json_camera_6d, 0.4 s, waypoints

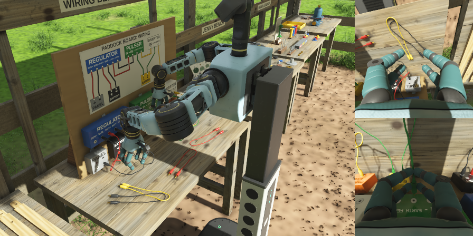R -94 -47 1677, 1 87 50, -57 41 -71, 0, tips 19 -9 129, 19 7 129, -19 12 130, -19 -11 130. L -175 179 1225, -3 85 53, -70 36 -62, 35, tips 19 26 131, 19 -26 131, -19 -26 131, -19 26 131. Base. Camera 992, -2 -87 -49
{"right": {"position": [-0.094, -0.047, 1.677], "rotation": [0.823, 0.278, -0.495, -0.568, 0.414, -0.712], "gripper": 0.000, "thumb": [0.019, -0.009, 0.129], "index": [0.019, 0.007, 0.129], "middle": [-0.019, 0.012, 0.130], "ring": [-0.019, -0.011, 0.130]}, "left": {"position": [-0.175, 0.179, 1.225], "rotation": [0.716, 0.389, -0.579, -0.697, 0.361, -0.620], "gripper": 0.035, "thumb": [0.019, 0.026, 0.131], "index": [0.019, -0.026, 0.131], "middle": [-0.019, -0.026, 0.131], "ring": [-0.019, 0.026, 0.131]}, "base": [0.000, 0.000, 0.000]}

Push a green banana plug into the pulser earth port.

{"right": {"position": [-0.098, -0.048, 1.680], "rotation": [0.824, 0.284, -0.491, -0.567, 0.415, -0.712], "gripper": 0.000, "thumb": [0.019, 0.006, 0.122], "index": [0.019, -0.016, 0.115], "middle": [-0.019, -0.014, 0.116], "ring": [-0.019, 0.014, 0.116]}, "left": {"position": [-0.175, 0.179, 1.224], "rotation": [0.716, 0.390, -0.579, -0.697, 0.360, -0.620], "gripper": 0.036, "thumb": [0.019, 0.025, 0.131], "index": [0.019, -0.026, 0.131], "middle": [-0.019, -0.026, 0.131], "ring": [-0.019, 0.026, 0.131]}, "base": [0.000, 0.000, 0.000]}
